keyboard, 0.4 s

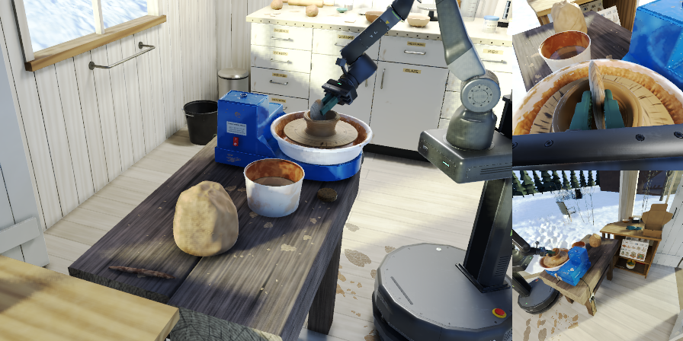R 221 600 1561, -68 47 -56, -63 1 77, 14. Base. Camera 801, 1 47 88, 100 -1 0

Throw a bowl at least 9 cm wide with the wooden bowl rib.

> x14
